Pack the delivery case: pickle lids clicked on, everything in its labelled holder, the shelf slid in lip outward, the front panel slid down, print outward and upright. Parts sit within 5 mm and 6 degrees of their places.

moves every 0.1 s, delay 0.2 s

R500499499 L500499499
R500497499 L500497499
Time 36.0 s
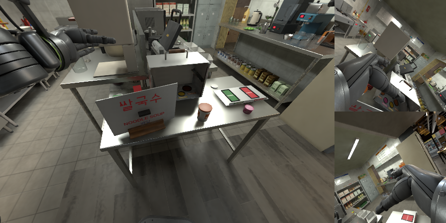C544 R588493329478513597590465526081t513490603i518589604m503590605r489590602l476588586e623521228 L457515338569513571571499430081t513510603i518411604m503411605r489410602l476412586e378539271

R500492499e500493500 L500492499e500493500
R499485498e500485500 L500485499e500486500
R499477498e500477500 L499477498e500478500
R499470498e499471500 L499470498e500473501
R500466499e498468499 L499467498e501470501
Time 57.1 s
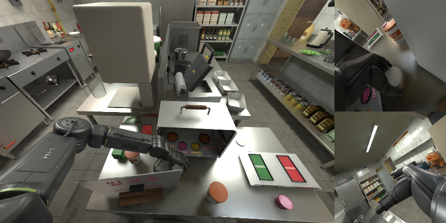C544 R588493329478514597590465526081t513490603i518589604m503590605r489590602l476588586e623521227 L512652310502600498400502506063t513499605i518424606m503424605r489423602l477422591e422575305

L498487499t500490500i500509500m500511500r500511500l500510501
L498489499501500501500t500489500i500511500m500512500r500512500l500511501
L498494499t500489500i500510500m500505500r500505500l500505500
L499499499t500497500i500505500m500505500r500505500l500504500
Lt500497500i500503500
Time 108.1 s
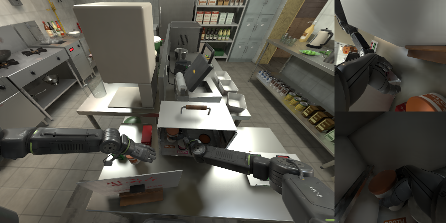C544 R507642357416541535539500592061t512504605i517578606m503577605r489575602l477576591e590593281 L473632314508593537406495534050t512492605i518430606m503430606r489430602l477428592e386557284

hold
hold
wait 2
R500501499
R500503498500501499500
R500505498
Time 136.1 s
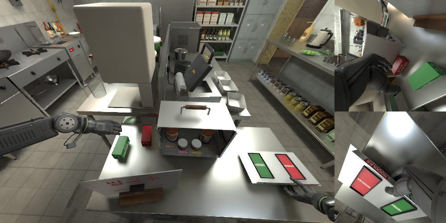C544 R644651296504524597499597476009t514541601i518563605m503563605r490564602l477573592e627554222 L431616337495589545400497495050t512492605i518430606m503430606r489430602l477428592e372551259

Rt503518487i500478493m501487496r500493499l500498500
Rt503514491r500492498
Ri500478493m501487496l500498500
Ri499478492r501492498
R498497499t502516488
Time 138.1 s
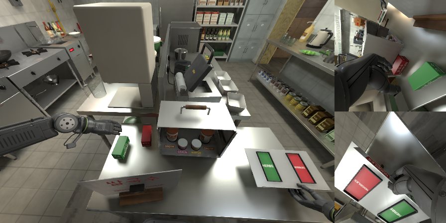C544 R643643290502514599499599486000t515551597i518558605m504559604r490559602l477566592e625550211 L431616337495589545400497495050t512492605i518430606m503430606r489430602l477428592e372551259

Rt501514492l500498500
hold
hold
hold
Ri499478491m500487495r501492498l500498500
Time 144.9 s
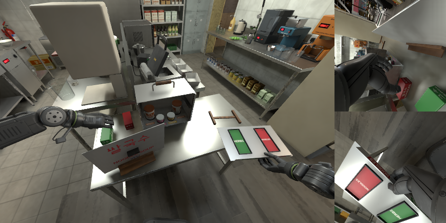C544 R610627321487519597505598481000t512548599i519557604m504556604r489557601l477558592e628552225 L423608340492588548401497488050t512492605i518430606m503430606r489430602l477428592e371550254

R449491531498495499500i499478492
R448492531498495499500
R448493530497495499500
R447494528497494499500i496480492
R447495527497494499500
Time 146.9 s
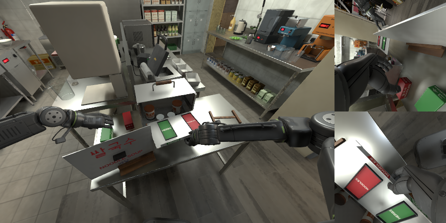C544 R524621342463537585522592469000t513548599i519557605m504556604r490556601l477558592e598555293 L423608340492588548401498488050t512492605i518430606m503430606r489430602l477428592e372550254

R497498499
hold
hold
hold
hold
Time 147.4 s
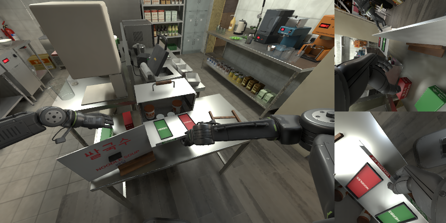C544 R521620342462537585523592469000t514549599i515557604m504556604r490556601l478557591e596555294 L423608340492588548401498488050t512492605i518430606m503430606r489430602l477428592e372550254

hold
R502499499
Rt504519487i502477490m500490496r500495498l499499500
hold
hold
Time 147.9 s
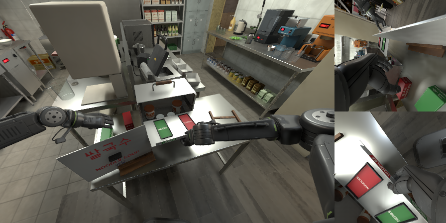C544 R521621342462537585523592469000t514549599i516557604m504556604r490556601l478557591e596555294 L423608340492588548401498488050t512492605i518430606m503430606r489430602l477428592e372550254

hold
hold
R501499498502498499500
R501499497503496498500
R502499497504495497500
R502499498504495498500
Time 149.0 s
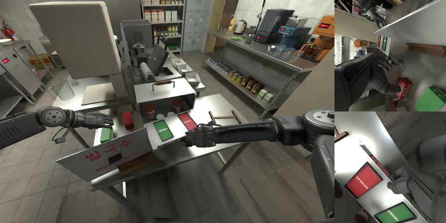C544 R522621342458536584527593474000t515549599i518557604m503556604r490556601l477557591e597555294 L423608340492588548401498488050t512492605i518430606m503430606r489430602l477428592e372550254

hold
hold
R500499503
R498499508501499500500
R497499512
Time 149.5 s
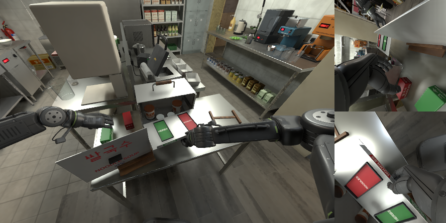C544 R521621342459536584528593474000t514549599i518557604m503556604r490556601l477557591e596555294 L423608340492588548401498488050t512492605i518430606m503430606r489430602l477428592e372550254

R497498513
R497498514
R496498514
R497499513501503501500
R498499511501505501500
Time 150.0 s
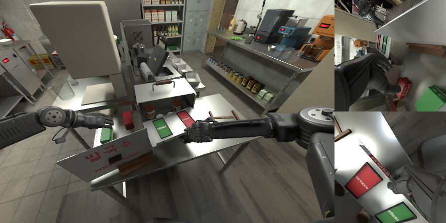C544 R520621348458536583529592475000t514549599i518557604m503556604r490556601l477557591e594555296 L423608340492588548401498488050t512492605i518430606m503430606r489430602l477428592e372550254

R497499510501507501500
R496499510501507501500t502519487r501496499l501498500e486500508
R495499510
R494499511501504501500
R494499512
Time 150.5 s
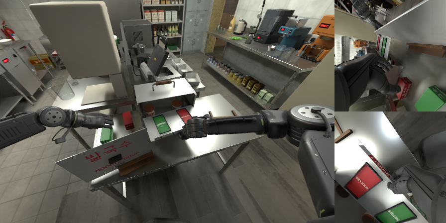C544 R518621353464536586526593473000t514549599i518557604m503556604r490556601l477557591e589555299 L423608340492588548401498488050t512492605i518430606m503430606r489430602l477428592e372550254

R494499512501502501500
R496499509
hold
hold
hold
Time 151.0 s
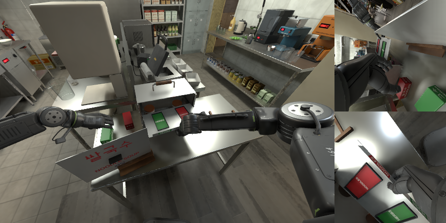C544 R516621357467535587525593472000t514549599i518557604m503556604r490556601l477557591e585555300 L423608340492588548401498488050t512492605i518430606m503430606r489430602l477428592e372550253

hold
R498503501500502501500
R496507504500503501500
R493509509500504501500
R491509514501504501500
R490506519502503501500
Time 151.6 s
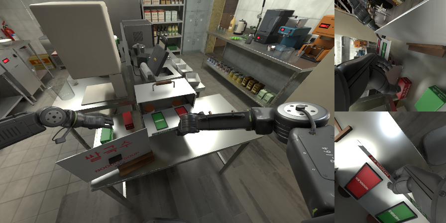C544 R515623359469536588524593471000t514549599i518557604m503556604r490556601l477557591e583557301 L423608340492588548401498488050t512492605i518430606m503430606r489430602l477428592e372550254

R490504523502503501500
R490502525502502501500
R491501526
R491500527502501502500
R492499528
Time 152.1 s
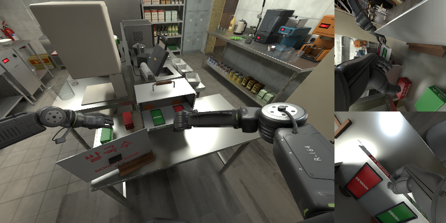C544 R510626368472535589523593471000t514549599i518557604m503556604r490556601l477557591e575559304 L423608340492588548401498488050t512492605i518430606m503430606r489430602l477428592e372550253

R492501527503501502500
R493502524504500501500
R495502516504500501500
hold
R500499502
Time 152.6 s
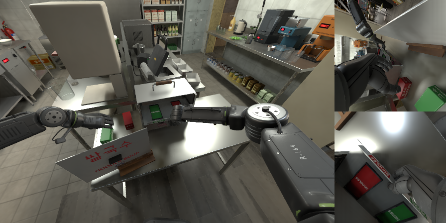C544 R507627379472532591522594474000t514549599i518557604m503556604r490556601l477557591e567562306 L423608340492588548401498488050t512492605i518430606m503430606r489430602l477428592e372550253

hold
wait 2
R501499499500500500500t500510494i500488496m500495498r500498499l501499500
Rt500499500i500499500m500499500r500499500l500500501
Ri500501500m500501500r500501500l500501500
Rt500499500i500501500m500502500r500502500l500502500
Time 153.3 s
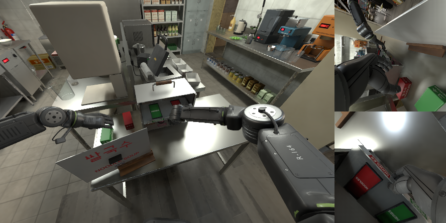C544 R507627380472531591522594474000t514548600i518558605m503557604r490556601l477558592e567562306 L423608340492588548401498488050t512492605i518430606m503430606r489430602l477428592e372550253

Rt500499500i500502500m500502500r500503500l500503499
Rt500498500i500502500m500502500r500503500l500503500
Rt499480503i500509500m500508500r500509501l500508500
Rt498470504i500514500m500513500r500513501l500510501
Rt499472504i500511501m500510501r500510501l500507500
Rt499482502i500504500m500504500r500504500
Rt500491501i500498500m500499500r499499500l500499500
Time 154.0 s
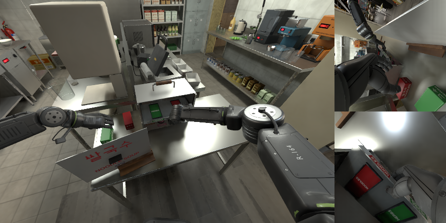C544 R507627380472531591521594475031t513526603i518570605m503568605r490568602l477569592e567562306 L423608340492588548401498488050t512492605i518430606m503430606r489430602l477428592e372550254

Ri500496500m500497500r499497500
Ri500496500m500497500r500497500
Rt500499500i500496500
Rt500499500r500499500
hold
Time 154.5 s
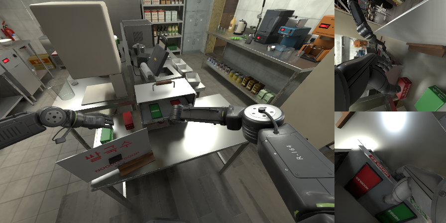C544 R507627380472531591521594475042t513513605i518568605m503567605r490568602l477568592e567562306 L423608340492588548401498488050t512492605i518430606m503430606r489430602l477428592e372550254

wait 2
R502499494
R504499486
R507499478
R509499473
R509499473
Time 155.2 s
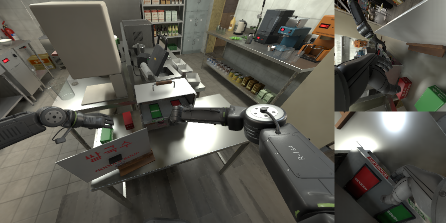C544 R508627377472531591522594475042t513512605i518567605m503567605r489567602l477568592e569562305 L423608340492588548401498488050t512492605i518430606m503430606r489430602l477428592e372550254

R508499475
R505499481
hold
hold
hold
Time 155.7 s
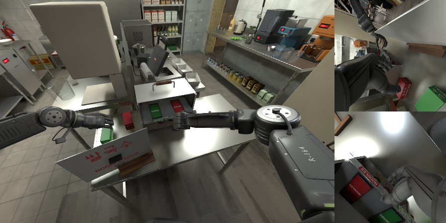C544 R510627368472531591521594475042t513512605i518567605m503567605r489567602l477568592e575561304 L423608340492588548401498488050t512492605i518430606m503430606r489430602l477428592e372550254

hold
R495498486499501504500t500497500i500503500m500503500r500503500l500503500 L499493505502502500500
R487496472498501508500t500491500i500508500m500508500r500508500l500506500 L497486511504504500500
R478494456497502513500t500486500i500513500m500513500r500514500l500510498 L494479518506506500500
R471493445495503518500r500511500l500508498 L493475521507506500500
R465493439494503523500l500507497 L494477520507506500500
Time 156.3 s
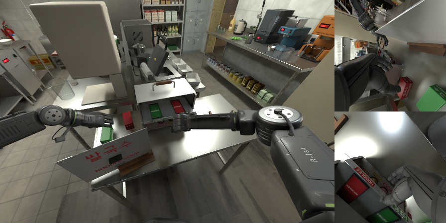C544 R508626363471531591517595473052t513507605i518572605m503572605r489572602l477573592e577562303 L422606342493586550400498490050t512492605i518430606m503430606r489430602l477428592e372550255

R462494436494504526500 L495481516506505500500
R460495436493504529500 L497487510
R458497437493504532500
R456498440492504534500l499502499
R455500442492504535500 L501498499501500500500
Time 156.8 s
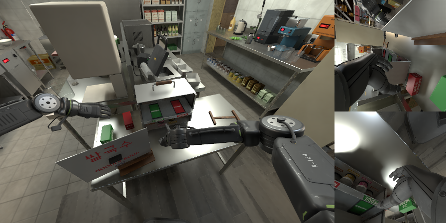C544 R493624339466528590484592465070t513498605i518580605m503580605r489581602l478580590e580573299 L420598349497582556400499497050t512492605i518430606m503430606r489430602l477428592e373549258

R454501446492505536500 L501499499
R454502449491505537500
R453502454491505537500
R453504458491504537500
R453506462490504537500
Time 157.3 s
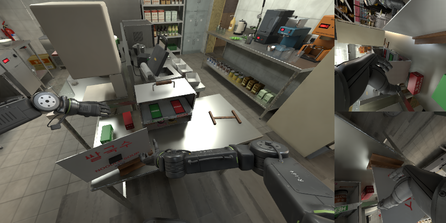C544 R474625318461521590441569458070t513498605i518580605m503580605r489581602l477579590e576595288 L420598350498582557400499497050t512492605i518430606m503430606r489430602l477428592e373549258

R452507466490503537500
R452509472490502536500
R455511477490501533500
R462512484491500528500
R471512489493499521500
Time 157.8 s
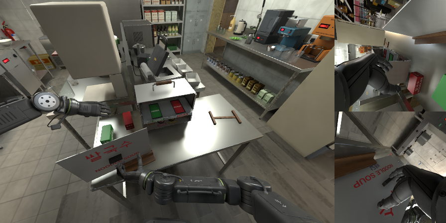C544 R455627305457513590414525455070t513498605i518580605m503580605r489581602l477579590e565617265 L420598350498582557400499497050t512492605i518430606m503430606r489430602l477428592e373549258

R483509493496499513500
R492505496
hold
R500500499500500501500
hold
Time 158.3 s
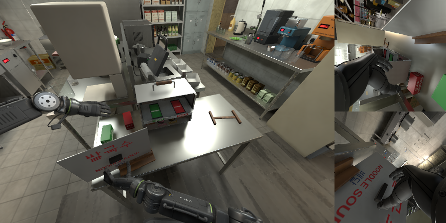C544 R445630301454510588411501454070t513498605i518580605m503580605r489581602l477579590e557623253 L420598350498582557400499497050t512492605i518430606m503430606r489430602l477428592e373549258

hold
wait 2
L502499499
L503499499
hold
hold
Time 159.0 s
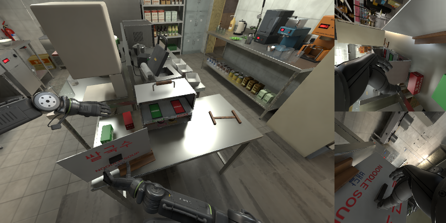C544 R445630301454509588411500454070t513498605i518580605m503580605r489581602l477579590e557623252 L420598350497582557400499497050t512492605i518430606m503430606r489430602l477428592e373549258

hold
hold
R497500507
R493500515
R491500519
R490500519
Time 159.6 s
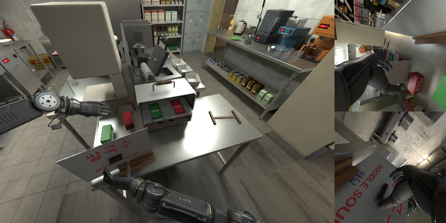C544 R444630303454509588411500454070t513498605i518580605m503580605r489581602l477579590e556623254 L421598350497582557400499497050t512492605i518430606m503430606r489430602l477428592e373549258

R491500518
R492500517
R494499512
hold
hold
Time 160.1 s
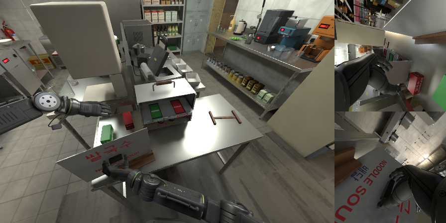C544 R440631310454509588411500454070t513498605i518580605m503580605r489581602l477579590e551621259 L421598350498582557400499497050t512492605i518430606m503430606r489430602l477428592e373549258

Rt500502500i500497500m500497500r500498500l500496501
Rt500507500i500492500m500491500r500492500l500491502
Rt500511500i500488500m500488500r500488500l500488501
Rt500510500i500488500m500488500r500488500l499491500
Rt500510500i500488500m500491501r500488500
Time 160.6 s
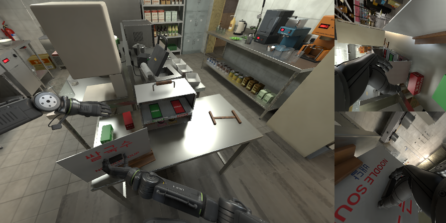C544 R440631311454509588411500454057t513504605i518573605m503573605r489574602l478569593e551621259 L421598350498582557400499497050t512492605i518430606m503430606r489430602l477428592e373549258

Rt500508500i499497500m500499500r500497500l499503499
Rt502528496i499489499m500495499
Rt504545488i499480496m500490497r500502500
R501499499t504547485i499476495m500487497
Rt505545483i498475494m501477495r500499500l500499500
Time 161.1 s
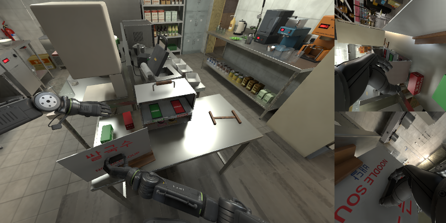C544 R440631311454509588411500454048t512510605i519567605m503574606r489567602l477568592e551621259 L421598350498582557400499497050t512492605i518430606m503430606r489430602l477428592e373549258

Rt506539483i498488497m502463491r500493500l500493500
Ri499494499m503458489r500491500l500492500
Rt507537483i499498500m503457489l500493500
hold
hold
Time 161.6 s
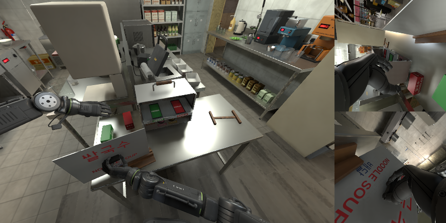C544 R440631311454509588411501454034t511519604i518549603m502582605r489559602l477561592e551620260 L421598350498582557400499497050t512492605i518430606m503430606r489430602l477428592e373549258

Rt506536483m502462491
R501498499501500502500t506534485i499499500m502465494
R501497499504500503500t506532486i499500500m502468495
R501493500507501504500t506531487i499501500m502466494
R500486500508501505500i499500500m502459490
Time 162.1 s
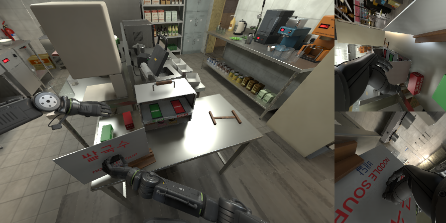C544 R440630311454507588411500454034t512520604i518550603m502582606r489558602l477560592e551621258 L421598350498582557400499497050t512492605i518430606m503430606r489430602l477428592e373549258

R500480499507501504500t505533485i499498499m502457488
R501474499505500503500t505535484i499497499
R501472500t504536483
R501471500t502535484m504460489
R501477499t501534484m505462490
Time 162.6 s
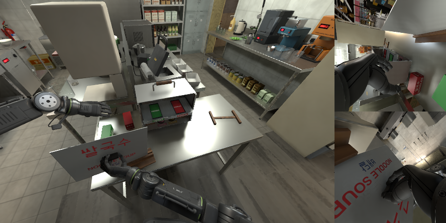C544 R440623312454498589411500454033t515520604i518550603m499581606r489558602l477560592e550622257 L421598350498582557400499497050t512492605i518430606m503430606r489430602l477428592e373549258

R501485499t501533485i499498500
hold
R501496498t500533486i499499500m505463490
Rm504465491
R501498499t500532486i499500500m504466492
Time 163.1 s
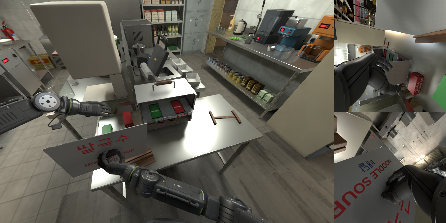C544 R440617312454498589411500454033t515520604i518550603m500581606r489558602l477560592e552620261 L421598350498582557400499497050t512492605i518430606m503430606r489430602l477428592e373549258

Rt500531487i499501500m504468493
Rm504466492
R503497499m504463490 L501501499t500503500i500497500m500497500r500496500l500496500
R513491501t502533485i499499500m502458488 L502510502500498504500t500509500i500491500m500491500r500491500l500492498
R526484503t503535484 L502523505500495509500t500514500i500486500m500486500r500487500l500489496
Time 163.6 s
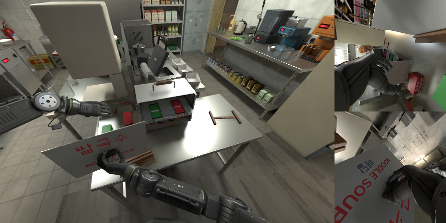C544 R440617312454498589411500454034t512520604i518550603m503582606r489558602l477560592e552620261 L421598350498582557400499497050t512492605i518429606m503429605r489429602l477427592e373549258

R540478505t504536483 L502538511501493513500r500489500l500491496
R549476506t504536484m503460489 L500549515502490516500
R554477507t503535484m504463490 L495557518506489515500l500498499
R557478507t503534485i499500500 L489560519510489512500e510512523
R558481507t503533486i499501501m502465492 L483561516516491505500e508516516
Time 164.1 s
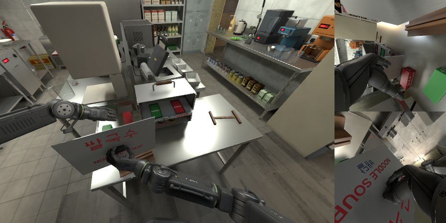C544 R454610314454498589411500454034t512519604i518550603m503582606r489558602l477560592e567616266 L419613355478579557402483487078t512506605i518415606m503416606r489415602l476415587e375551265

R558484507501501501500m501463491 L479558511521494499500
R553487506 L479548501521498495500
R546490505m501465492 L482537491519501493500
R541493505t504531487i499502500m502468493 L482528484517502492500
R544494506t504530488i499503500m502467493 L482522481516501493500
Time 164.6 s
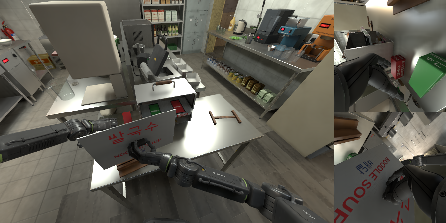C544 R476604317455497589411500455034t511519604i518550604m503582606r489558602l477560592e587608266 L411634360472564572404487474078t512506605i518415606m503415606r489415602l476415588e377562266

R550494507m502465492 L482517480514500494500
R556494508t504532486i499501500m502459488 L485511483511500496500
R560494509t504535484i499499500
R561495509
R561495510500501500500t504536484
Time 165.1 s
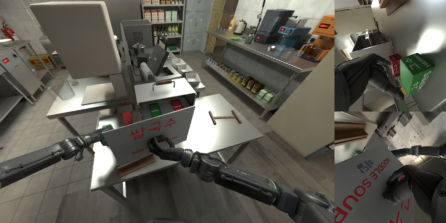C544 R495602320455497589411500455034t512520604i518551603m503582606r489558602l477560592e603599259 L406640354478552582403500475078t512506605i518415606m503415606r489415602l476415588e376572255

R561496510t504535484m502462489
R561496510i499500500m502463490
R561496510t504534485i499501500m502465491
R561496510
R561496510t504533486i499501501m502462490
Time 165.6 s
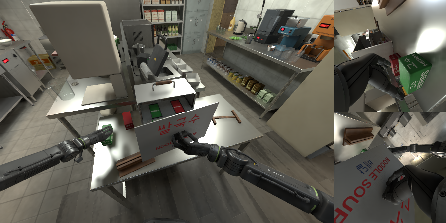C544 R519600324455498589411500455034t512520604i518551603m503582606r489558602l477560592e616588248 L405641354478551583403500475078t512506605i518415606m503415606r489415602l476415588e376573255

R561496510t504534485m501460489
R561496509
R561495509t504533486m502468493
R561495509t503531487i499502500
R562495509t502529488
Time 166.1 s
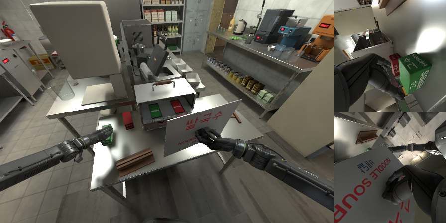C544 R543599328455498589411500455034t513520604i518551604m501582606r489558602l477560592e623577240 L405641354478551583403500475078t512506605i518415606m503415606r489415602l476415588e375573255

R562495509t502528490i499503501m503467493
R561496509t503530488i499501501m502461490
R554496507t504533486i499500500m502460489
R545497505t504533486m502464491
R531497503t503532487i499502500m502466492
